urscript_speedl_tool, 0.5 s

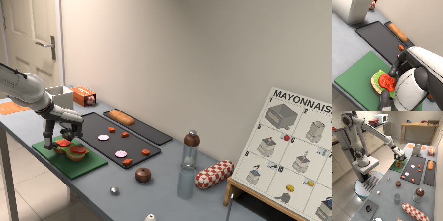R -336 598 978, 1 100 -1, 54 1 84, 27, tips 23 33 154, 23 100 156, 9 62 106, -14 58 93, -31 55 85. Base. Camera 632, 3 40 92, 100 -8 0

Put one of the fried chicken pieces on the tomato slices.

speedl(in_tool([-0.045, 0.039, -0.064, -0.01, -0.10, 0.04]), a=5)
rq_move(214)
set_thumb([0.001, 0.006, -0.001])
set_index([0.001, -0.007, 0.002])
set_middle([-0.002, 0.000, 0.001])
set_ring([0.000, -0.001, 0.002])
set_little([0.000, 0.000, -0.003])
set_base([0.000, 0.000, 0.000])
